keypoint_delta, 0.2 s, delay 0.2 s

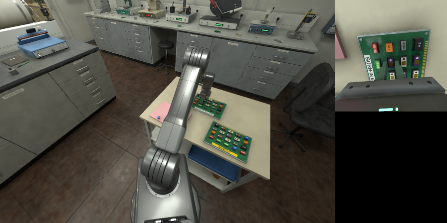R 287 695 729, 0 100 1, 54 -1 84, 21. Base. Camera 737, 0 75 66, 100 0 0

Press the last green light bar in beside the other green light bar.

R473478490499500501501500499 B500500500
